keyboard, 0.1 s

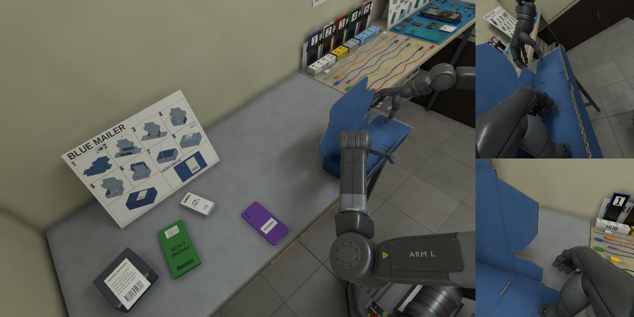R 435 733 769, -43 86 -28, -66 -8 75, 70, tips 15 4 125, 21 90 126, 4 89 126, -12 90 122, -27 87 110. L 308 749 556, 0 100 0, -56 0 -83, 61, tips 15 -9 125, 21 -84 126, 4 -85 125, -12 -84 122, -27 -87 109. Base. Camera 1575, -11 76 64, 99 14 0

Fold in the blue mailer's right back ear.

R> a7 f1 s12 x6 thumb 0 2 0 index 0 -1 0 middle 0 -2 0 ring 0 -2 0 L> f7 x1
